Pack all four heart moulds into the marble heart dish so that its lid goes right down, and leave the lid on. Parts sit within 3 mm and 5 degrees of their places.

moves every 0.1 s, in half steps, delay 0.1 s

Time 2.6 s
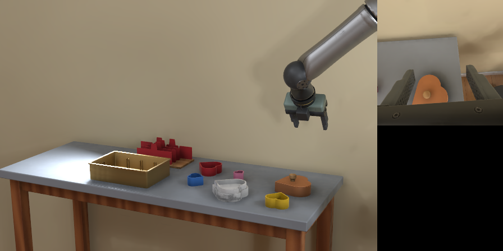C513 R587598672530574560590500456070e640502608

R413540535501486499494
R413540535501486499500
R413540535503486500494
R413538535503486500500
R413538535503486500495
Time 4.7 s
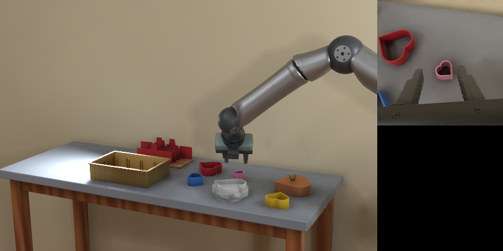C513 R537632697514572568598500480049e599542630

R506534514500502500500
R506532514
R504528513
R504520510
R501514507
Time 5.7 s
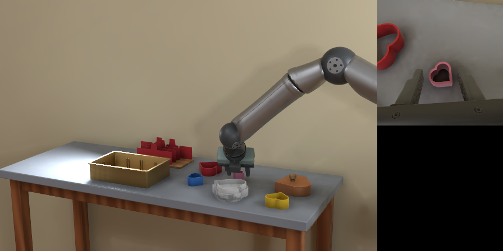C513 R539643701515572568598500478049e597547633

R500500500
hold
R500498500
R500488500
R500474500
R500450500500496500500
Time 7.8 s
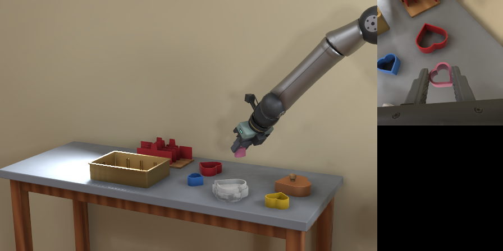C513 R538621699460572557582500557032e622521632

R500500494500464500500
R501502493499466501500
R501504493497466500500
R501504493499464499500
R499506490500464500500
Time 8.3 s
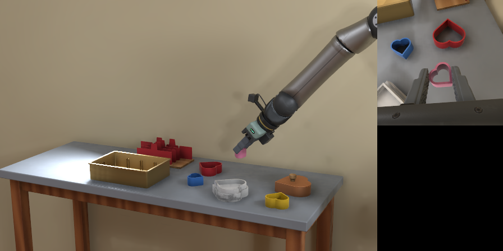C513 R538622697444572541558500581032e629520637

R501508493500466500500
R501510493499464501500
R503514492499464501500
R506522492500464500500
R504530490500466500500
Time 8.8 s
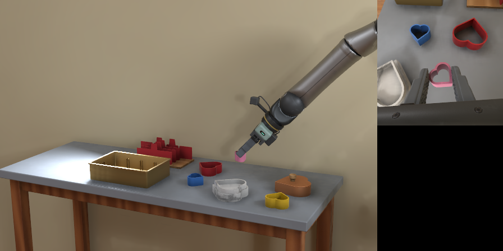C513 R539625694433572517524500597032e638525650

R501544493500470500500
R503552494500476500500
R501546496499486501500
R500532497499494501500
R500516500
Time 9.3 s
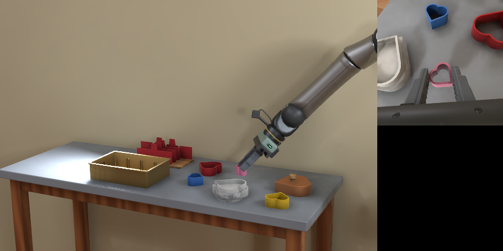C513 R539636693430572502503500600032e639534658

hold
hold
hold
R500506500
R500512500
R500518500
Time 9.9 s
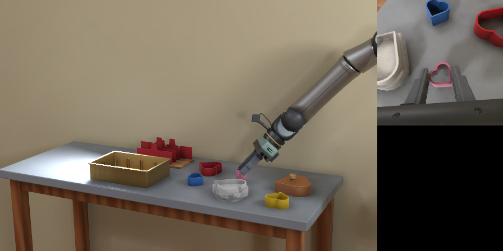C513 R540639693430572501502500600032e640537660

R500520500
R500516500
R500510500
R501506501
hold
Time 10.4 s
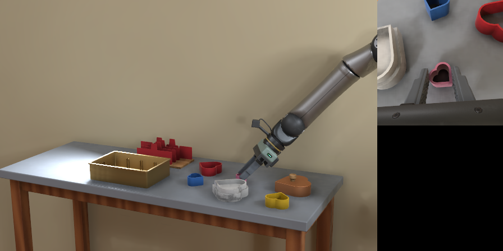C513 R539642693430572501502500600032e640539662

hold
R500500500500500500500
hold
hold
hold
R500500500500500500514
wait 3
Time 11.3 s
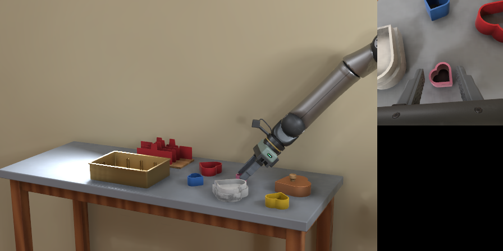C513 R539642693430571501502500600046e640539662

R500496500
R503486500501500499500
R507470501
R508448500500504500500
R510440499500512500500
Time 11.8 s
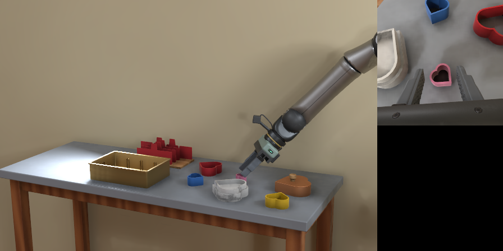C513 R540637693430572502503500600046e640536660

R506448497500520497500
R501464499500528497500
R497476497499534499500
R499484499499536499500
R497492497501536499500
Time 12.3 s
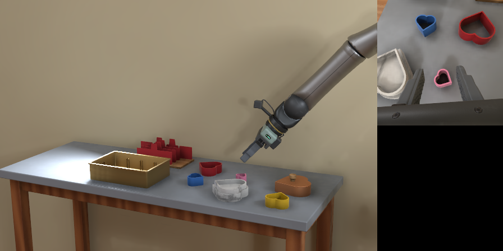C513 R541626692435573520530500595046e639523648

R497496497501538499500
R497498497499538499500
R496500496499536499500
R497500497500536497500e462490464
R499500496500536497500
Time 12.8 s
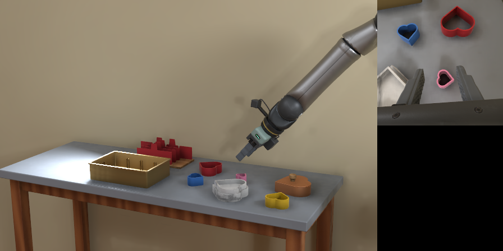C513 R541625691447574541562500579046e632520641

R497498494499536499500
R500500497499536499500
R497500494499536499500
R497502494499536499500
R499502496499536499500
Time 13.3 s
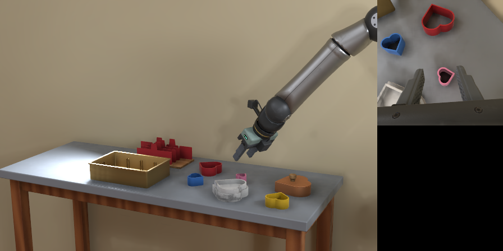C513 R540625690463575554583500556046e626520636

R499502496499536499500
R500504494500536500500
R500504494500538500503
R499506496499538499500
R497510497499534499500
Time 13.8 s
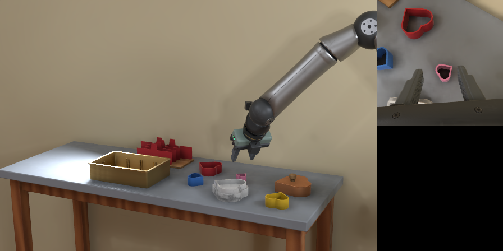C513 R540626688487576563598500520049e616526633

R500512497499532499500
R500514500500528500500
R499518504500518500500
R500516506500510500500
hold
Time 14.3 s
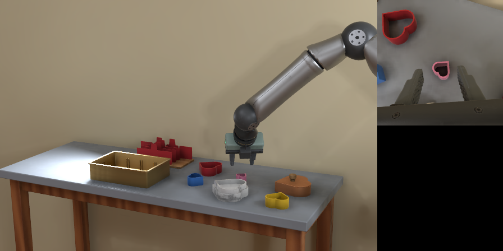C513 R540630689501577564600500499049e610531633

hold
hold
hold
R500508506
R500518508
R500530514e494520517
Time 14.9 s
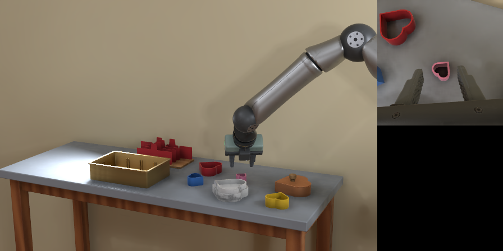C513 R540632690501577564600500498049e609532634

R498536518
R500536520
R500532517
R501524513
R501518510
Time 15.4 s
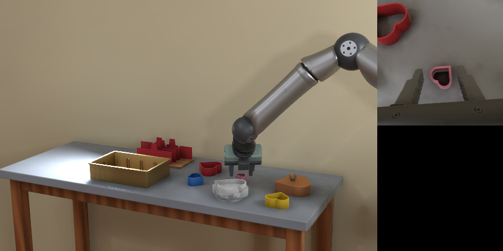C513 R540641694502577564600500498049e607539637

hold
hold
R500500500
R500500500500500500480
hold
hold
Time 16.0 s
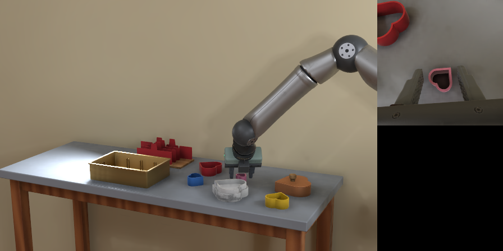C513 R540643695501577564600500498046e606540638

hold
R500494500
R500482500
R499462499500498500500
R497438497500494500500
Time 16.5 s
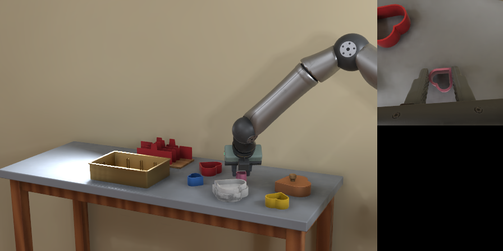C513 R540640695501577564600500498032e607539638

R496432493500486500500
R492442489500476500500
R489456486500470500500
R489468483503466500500
R487480484504466501500
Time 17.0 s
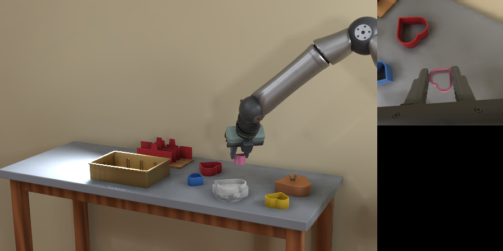C513 R538624692488577563598500518033e615528635

R487486484504466501500e527480499
R489492483501466501500
R489494483501464501500
R487496482501464501500
R489498480501466501500
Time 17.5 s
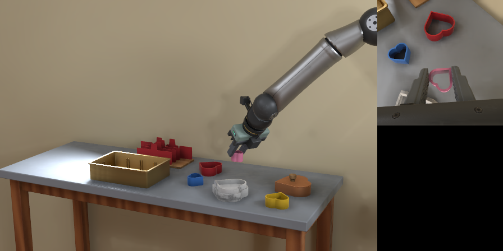C513 R534621687466574558587500550033e622522634

R489500480501466501500
R489500480501466501500
R490500479500466500500
R490500479500464500500
R489500480500464500500
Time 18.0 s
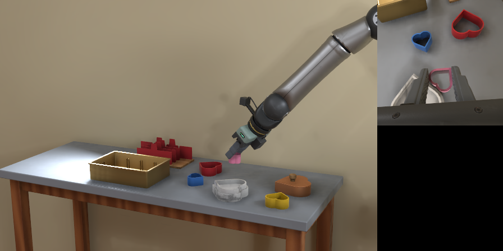C513 R531621681449573545565500576033e626519634

R490502479499466501500
R492500477499466501500
R492500477500464500500
R490502479500464500500
R490502479499466499500e479496476
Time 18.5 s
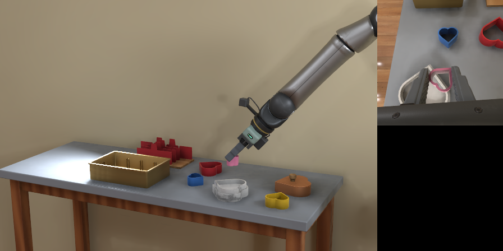C513 R529621675436573525536500593033e629519635

R493502479499466499500e476498476
R493504476500466497500
R495510480500466497500
R493514479500466494500
R496518482500468494500
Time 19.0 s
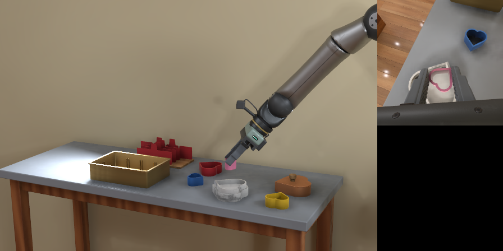C513 R526623669434575501500500600033e623520632

R497524480500470494500
R497526486499478496500
R497528491499486499500
R499520496500494500500
hold
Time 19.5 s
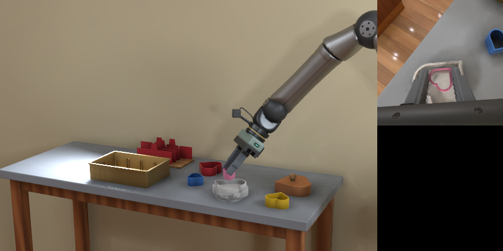C513 R526630666437577488482500598033e619525635

hold
R500500500
hold
R499504501
R497508503500502500500
R497512503
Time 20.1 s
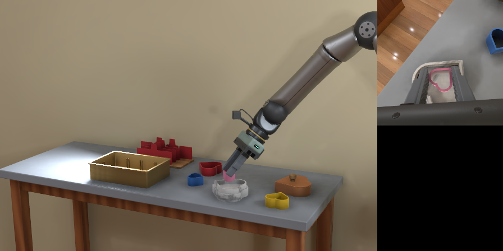C513 R526631666437577489482500598033e619525636

R497516503500502500500
R497520503
R499520501
R500514500
R501510499
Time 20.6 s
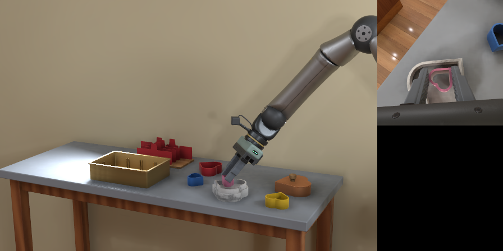C513 R525635666437577490484500599033e618528638

R500508497
hold
hold
R500502500500500500513
hold
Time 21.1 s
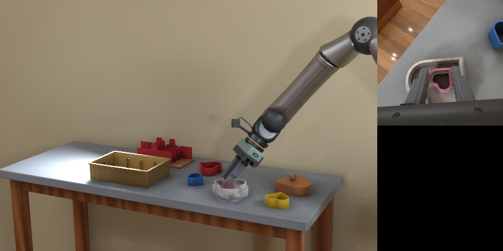C513 R525636666437577490484500599033e618528639

hold
hold
R501494501
R503482503
R503470503500506500500
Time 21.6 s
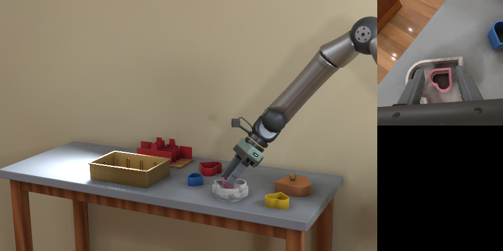C513 R525636666437577490484500599046e618528638

R501460507500514500500
R496460513500522503503
R487468515500528506500
R481480515501532507500
R480486517501534507500
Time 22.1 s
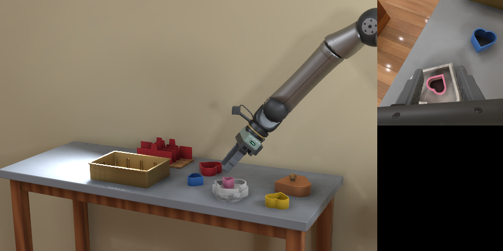C513 R523626670434575504506500600049e620522633

R481494518500534506503
R480498517501534504500
R479500518501534504500
R479498518500534503500
R481498518501534501503
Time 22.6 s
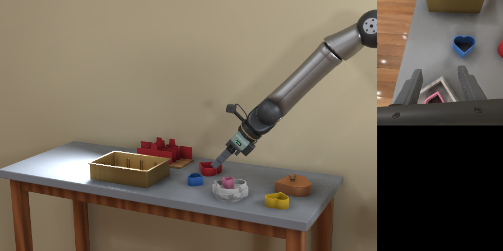C513 R518625675436572526538500592052e621525636

R479498513503534503500
R480498517501534501500
R480500520501534501500e470518490
R479498515501534501503e470520493
R483500517501534501500
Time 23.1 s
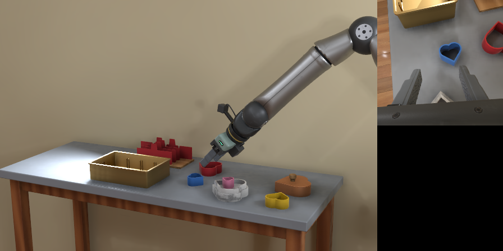C513 R513625679446571545564500577058e615528635

R481500515500534500500
R481502515500534500500
R483504517499534499504
R483508517497534497500
R483512517497534497500
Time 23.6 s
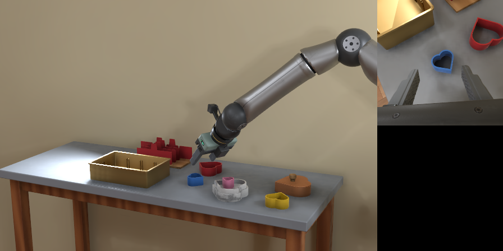C513 R508626683464572559585500552062e606535633

R483514517497530497500
R486516514499522499500
R491520511500514500500
R496516507
R497506506500502500500
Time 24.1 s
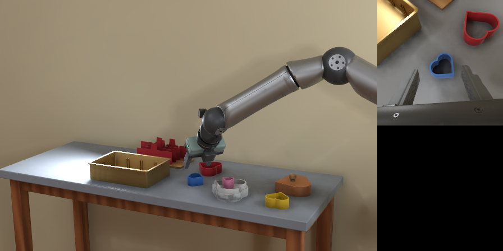C513 R504630687478574564595500532062e597547632

R500500503
hold
hold
hold
R499508504
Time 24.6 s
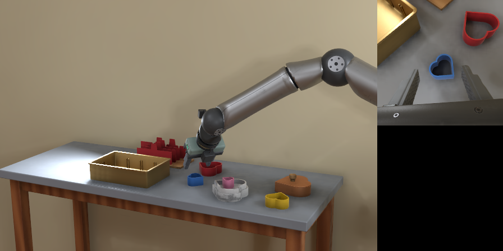C513 R504631688479574564595500532062e596548632

R497516508
R496528516
R494536520
R496538518
R494532514
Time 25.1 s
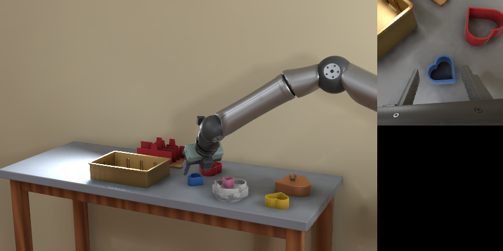C513 R503638691479574564595499532062e595553633

R496524513
R496518510
R499508504
R500502500
R500500500501500501481
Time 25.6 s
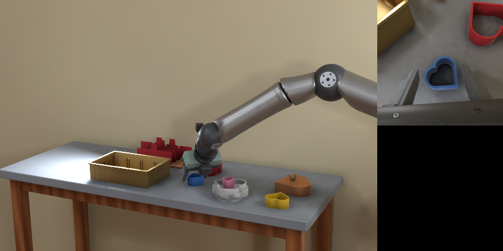C513 R502642694479574564595500532062e593559634

hold
R500500500
hold
R500498500
R500488500
R500474500
